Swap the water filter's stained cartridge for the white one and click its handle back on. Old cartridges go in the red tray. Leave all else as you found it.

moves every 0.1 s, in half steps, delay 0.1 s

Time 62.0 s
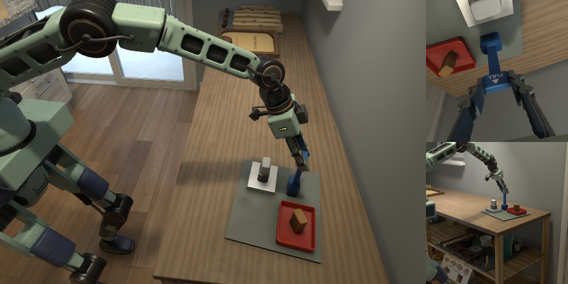C546 R561637366548587485529500596043e445546370

hold
R500496500
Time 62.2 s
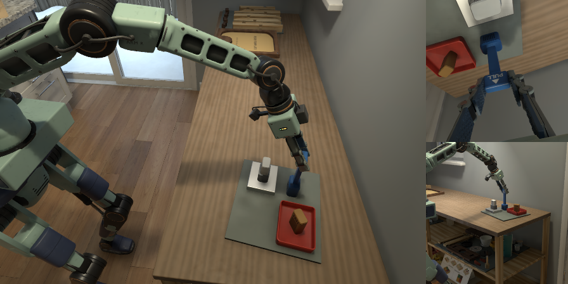C546 R561637366548587485529500596043e445546370

R500480500
R499458502
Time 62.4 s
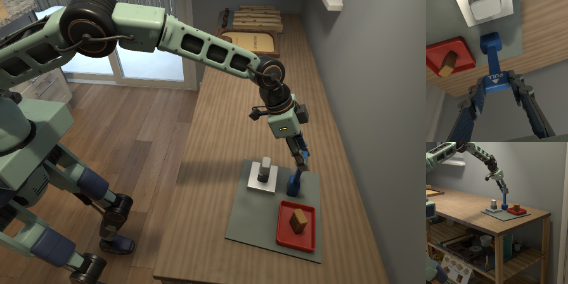C546 R561637366548587485529500596042e445546370

R496430502
R488410504
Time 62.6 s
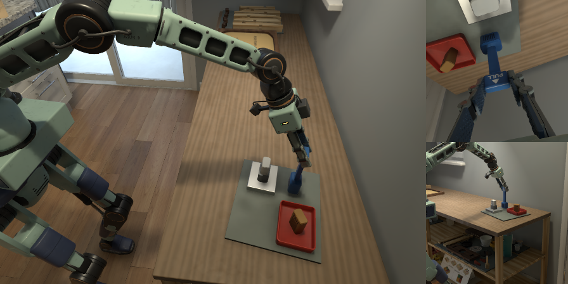C546 R561631367548587485529500596042e444544370

R475402511
R461406519
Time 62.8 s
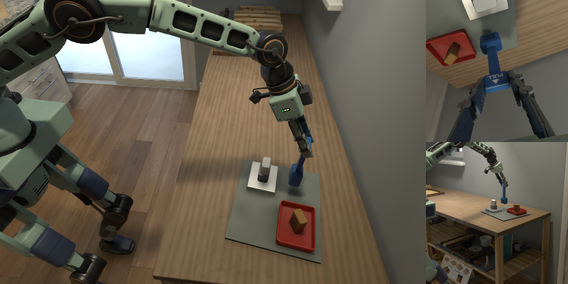C546 R559621367548587486529500596042e441539369

R442424531
R426446537e439422508
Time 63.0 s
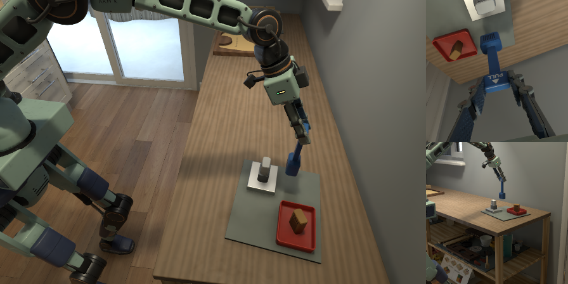C546 R555611370548586486529500596042e437531370

R427476536
R439500529
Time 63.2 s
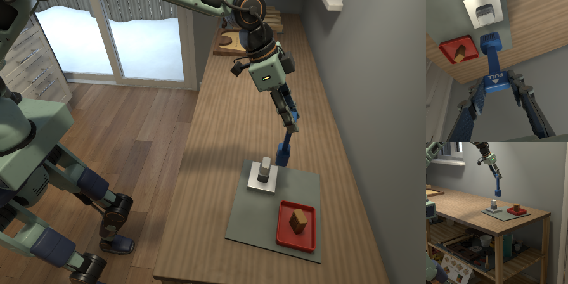C546 R546606374549586485529500596042e430522371

R461524519
R483530509
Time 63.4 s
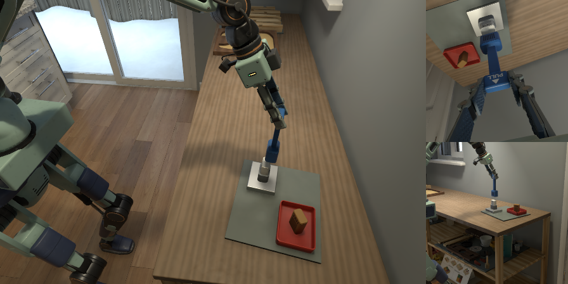C546 R540607377548586485529500596042e425517373

R496524502
hold
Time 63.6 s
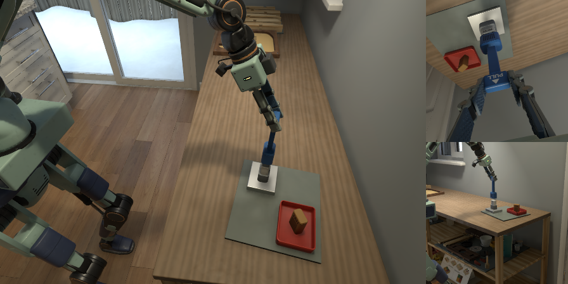C546 R539610378548587485529500596042e424517373

hold
hold
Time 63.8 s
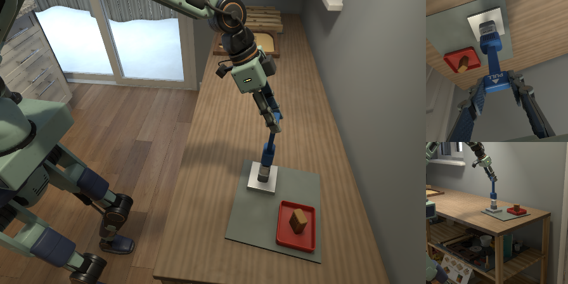C546 R539611378548587485529500596042e425517374

hold
R500504500
R500508500
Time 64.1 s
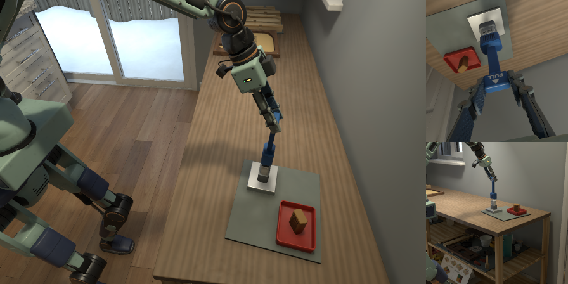C546 R539611378548587485529500596042e425517373

R501512498
R501512498
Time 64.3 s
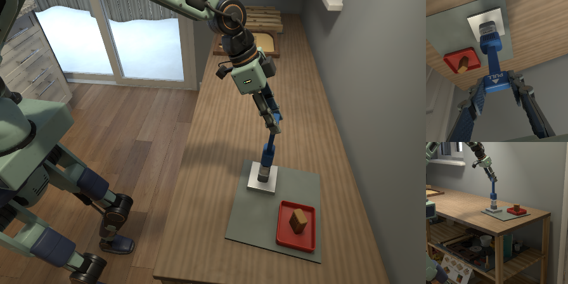C546 R539612378548587485529500596042e425517374

R500512500
R500510500
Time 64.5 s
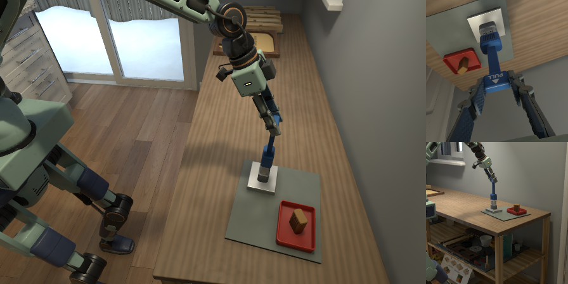C546 R539613377548587485529500596042e426518374

R500510500497500501500
R500510500
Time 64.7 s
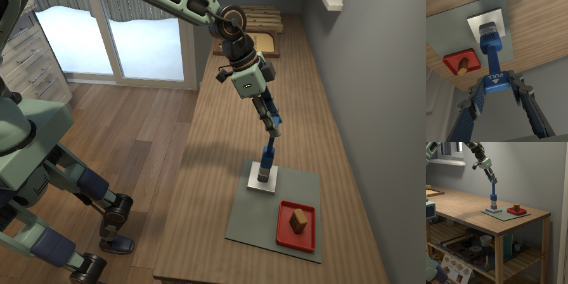C546 R539615377548587485529500596042e426518374

R500510500500500500500
R498512499
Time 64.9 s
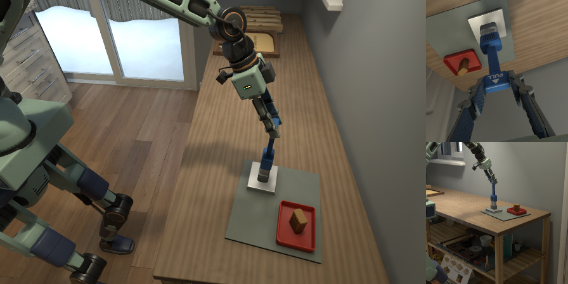C546 R539616377547587484529501596042e426519374

R498512499
R500510500
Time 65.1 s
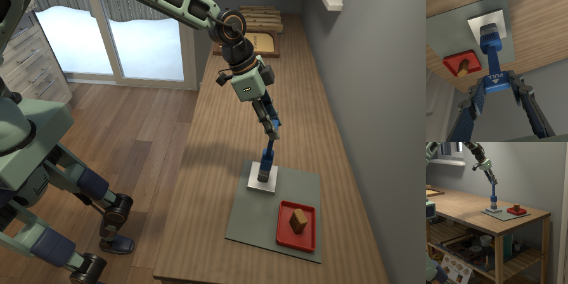C546 R539617377547587485529501596042e427519374

R501510503
R499510502
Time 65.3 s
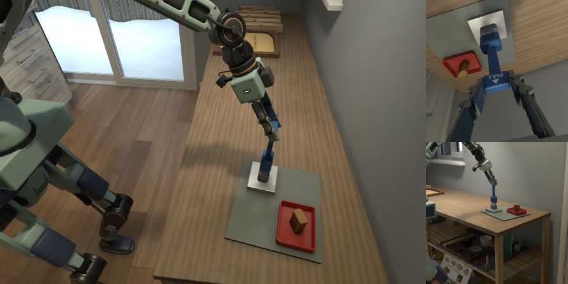C546 R539618377547587485529501596042e427519374

R500510500
R500510500
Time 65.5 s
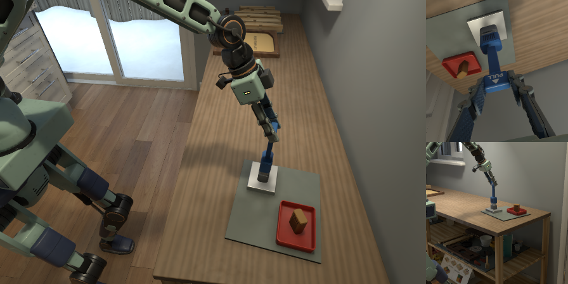C546 R539619377548587485529501596042e427520375

R500512500
R500512500
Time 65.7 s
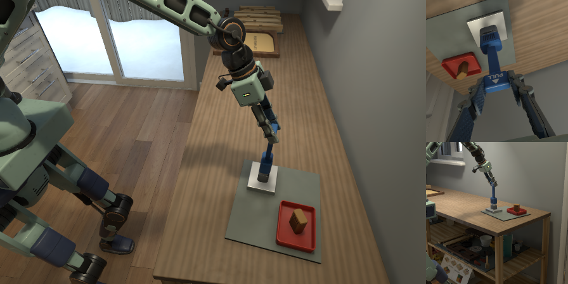C546 R539621377547587485529501596042e428520375

R500512500
R500510500
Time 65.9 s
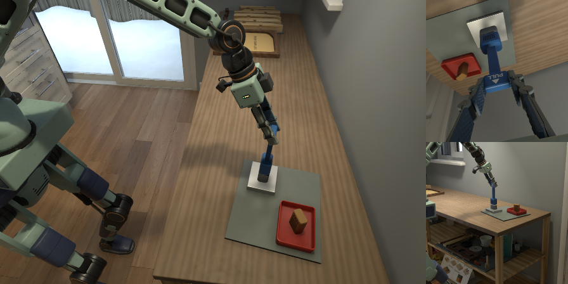C546 R539622377548587485529501596042e428521375

R500510500
R500514500
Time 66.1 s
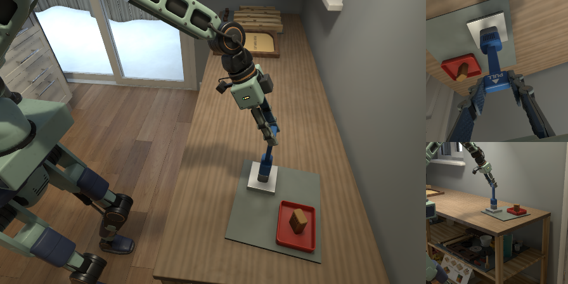C546 R539623377547587485529501596042e429521375

R500518500
R500522500
